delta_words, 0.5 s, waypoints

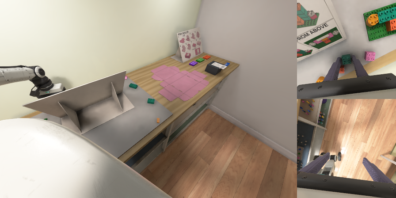R 443 257 -35, 0 100 0, 77 0 -63, 128. L -559 536 448, 0 100 0, -95 0 -32, 43. Base. Head 30 46. Camera 564, 0 72 70, 100 0 0

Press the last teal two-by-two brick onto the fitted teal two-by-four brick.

L right 0 close 23 B500500500 E499500
